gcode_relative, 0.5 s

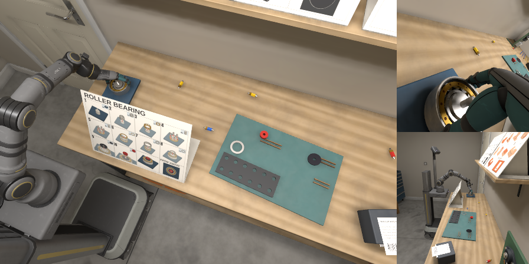R 588 -68 928, 4 -1 -100, 36 -93 2, 81, tips 13 -3 105, 18 95 102, 3 94 103. Base. Camera 167 -683 1871, 32 18 -93, 36 -93 -5

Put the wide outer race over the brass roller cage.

G91 G1 X0.1 Y0.4 Z1.9
M100 (thumb) -1.2 -38.9 1.0
M100 (index) 2.3 29.4 -7.4
M100 (middle) -1.8 13.2 -2.5
